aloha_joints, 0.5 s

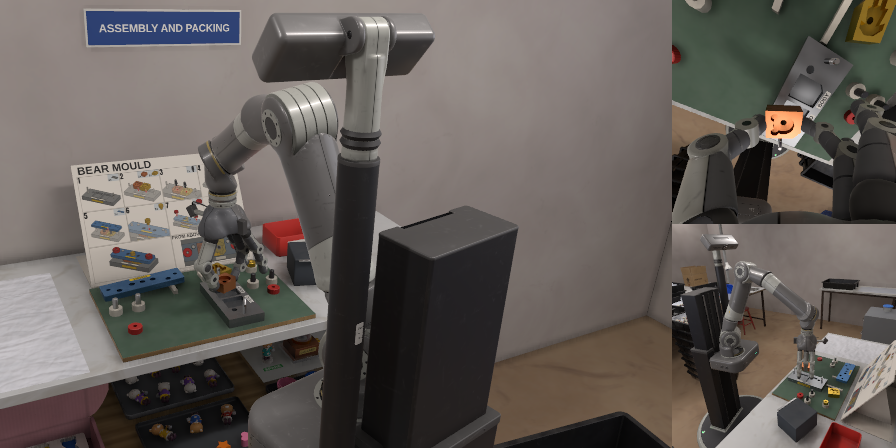R joints -31 16 -41 109 -9 70 45, 533 -39 101, -1 -2 -100, 21 -98 2, 41, tips 0 -34 176, 30 96 176, 0 31 178, -30 96 176. Torso joints 596. Base. Camera -639 729 812, 67 -63 -38, -66 -75 6
[-0.548, 0.278, -0.711, 1.906, -0.153, 1.223, 0.778, 0.27, 0.000, -0.034, 0.176, 0.030, 0.096, 0.176, 0.000, 0.031, 0.178, -0.030, 0.096, 0.176, 0.596, 0.000, 0.000, 0.000]

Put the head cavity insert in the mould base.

[-0.572, 0.300, -0.788, 1.971, -0.083, 1.137, 1.145, 0.18, 0.000, -0.012, 0.169, 0.030, 0.096, 0.176, 0.000, -0.002, 0.166, -0.030, 0.096, 0.176, 0.596, 0.000, 0.000, 0.000]
